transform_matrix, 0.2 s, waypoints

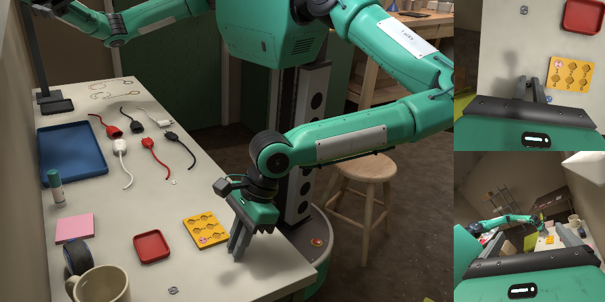R 625 -66 428, -17 98 -7, 94 14 -31, 110. L 551 447 18, 32 -7 -95, -22 -98 0, 15. Camera 898 854 527, -55 -69 -48, -79 62 1
right matrix: 0.298 0.940 -0.167 0.625 0.119 0.137 0.983 -0.066 0.947 -0.313 -0.071 0.428; gripper: 0.110
left matrix: 0.923 -0.219 0.317 0.551 -0.206 -0.976 -0.073 0.447 0.325 0.002 -0.946 0.018; gripper: 0.015

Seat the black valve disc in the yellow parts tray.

right matrix: 0.297 0.940 -0.167 0.625 0.118 0.137 0.983 -0.066 0.948 -0.312 -0.070 0.429
left matrix: 0.945 -0.046 0.324 0.555 -0.043 -0.999 -0.018 0.436 0.324 0.003 -0.946 0.036; gripper: 0.012
